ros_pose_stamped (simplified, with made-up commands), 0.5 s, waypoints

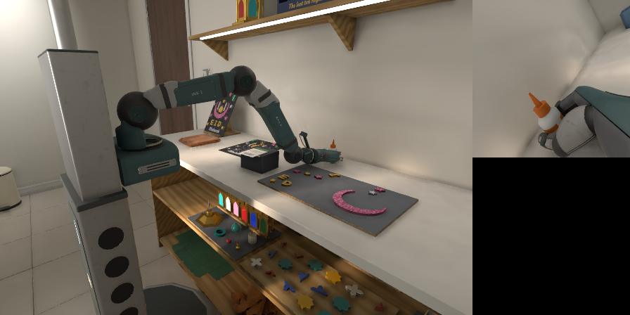R 805 -238 33, 93 29 -24, 29 -95 -4, 7, tips 15 34 123, 21 55 125, 4 55 124. Base. Camera -206 -765 379, 61 72 -32, 76 -65 -2
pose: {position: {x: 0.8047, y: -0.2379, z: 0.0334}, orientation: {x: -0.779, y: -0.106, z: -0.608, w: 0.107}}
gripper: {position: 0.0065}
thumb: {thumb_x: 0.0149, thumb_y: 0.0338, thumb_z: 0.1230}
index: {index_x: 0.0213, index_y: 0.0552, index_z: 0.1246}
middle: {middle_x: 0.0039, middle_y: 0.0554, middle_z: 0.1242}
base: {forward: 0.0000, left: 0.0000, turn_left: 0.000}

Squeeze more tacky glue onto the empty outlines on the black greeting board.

pose: {position: {x: 0.8047, y: -0.2379, z: 0.0335}, orientation: {x: -0.782, y: -0.104, z: -0.605, w: 0.111}}
gripper: {position: 0.0262}
thumb: {thumb_x: 0.0144, thumb_y: 0.0208, thumb_z: 0.1234}
index: {index_x: 0.0217, index_y: 0.0702, index_z: 0.1242}
middle: {middle_x: 0.0039, middle_y: 0.0706, middle_z: 0.1242}
